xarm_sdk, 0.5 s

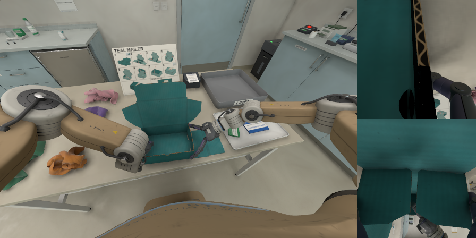R 374 -112 37, 2 79 -62, -100 3 0, 126, tips 0 -90 136, 0 82 141. L 413 103 21, 67 -2 -75, 6 100 3, 5, tips 0 13 145, 0 -9 144. Base. Head -10 50. Camera 94 -16 560, 63 -11 -77, -17 -99 0
right.set_servo_cartesian([373.9, -112.5, 37.5, -179.9, 52.0, -91.5])
right.set_gripper_position(850)
right.move_thumb(0.0, -90.1, 136.0)
right.move_index(0.0, 82.1, 141.0)
left.set_servo_cartesian([413.4, 103.4, 21.1, 177.7, 41.7, 174.9])
left.set_gripper_position(36)
left.move_thumb(0.0, 12.8, 145.0)
left.move_index(0.0, -9.1, 144.1)
base.move(0.0, 0.0, 0.0)
head.move(-9.9, 50.1)

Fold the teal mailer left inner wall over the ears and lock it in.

right.set_servo_cartesian([375.7, -112.0, 36.7, -180.0, 52.1, -91.6])
right.move_thumb(0.0, -85.0, 139.2)
right.move_index(0.0, 78.0, 143.3)
left.set_servo_cartesian([415.0, 103.5, 19.7, 177.9, 41.2, 174.8])
left.set_gripper_position(0)
left.move_thumb(0.0, 9.2, 143.6)
left.move_index(0.0, -5.3, 143.3)
base.move(0.1, 0.0, 0.0)
